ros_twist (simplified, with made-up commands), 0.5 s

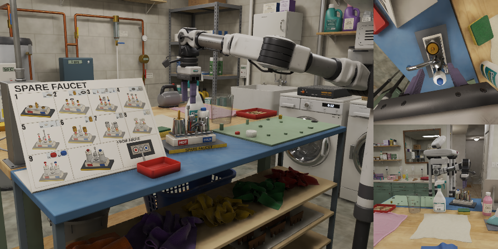R 681 402 1043, 0 0 -100, 99 -14 0, 58. Base. Camera -339 1082 1208, 82 -54 -21, -55 -84 1

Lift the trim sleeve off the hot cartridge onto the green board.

twist: {linear: {x: 0.007, y: 0.068, z: -0.139}, angular: {x: 0.00, y: 0.00, z: 0.00}}
gripper: {position: 0.058}
cmd_vel: {linear: {x: 0.000, y: 0.000}, angular: {z: 0.000}}
